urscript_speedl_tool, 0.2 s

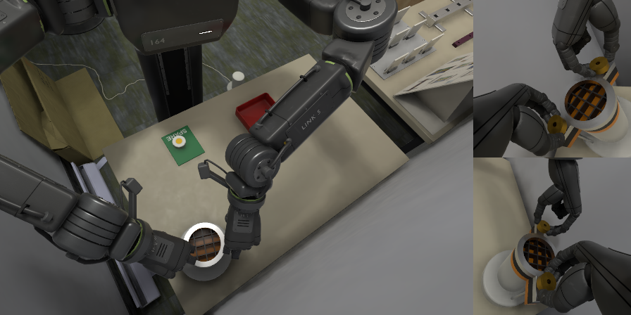R -63 551 49, -2 100 1, 95 3 -30, 19, tips 13 24 104, 20 56 105, 5 55 104, -8 34 50, -17 33 45. L 46 552 78, 0 100 1, 5 -1 100, 18, tips 11 -24 104, 20 -56 105, 5 -54 105, -8 -34 51, -17 -34 46. Base. Camera 722, 9 90 42, 99 -10 0

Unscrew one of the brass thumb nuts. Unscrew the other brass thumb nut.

speedl(in_tool([-0.003, -0.002, 0.001, 0.02, 0.00, -1.93]), a=5) # right
rq_move(244) # right
set_thumb([0.000, 0.000, 0.000]) # right
set_index([0.000, 0.000, 0.000]) # right
set_middle([0.000, 0.000, 0.000]) # right
set_ring([0.000, 0.000, 0.000]) # right
set_little([-0.001, 0.005, -0.009]) # right
speedl(in_tool([-0.001, 0.000, -0.001, 0.03, -0.01, -1.91]), a=5) # left
rq_move(245) # left
set_thumb([0.000, 0.000, 0.000]) # left
set_index([0.000, 0.000, 0.000]) # left
set_middle([-0.001, 0.006, -0.002]) # left
set_ring([0.000, 0.000, -0.008]) # left
set_little([0.000, 0.000, 0.000]) # left
set_base([0.000, 0.000, 0.00])
